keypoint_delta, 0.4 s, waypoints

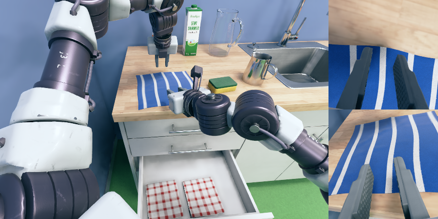R 32 316 450, -33 35 88, 94 0 35, 29. L -11 325 661, -3 92 40, 100 0 8, 30. Head 40 41. Camera 804, 0 66 75, 100 0 0

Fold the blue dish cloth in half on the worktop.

R490515517500499500500499500 L500513501499500500499499500 E500500
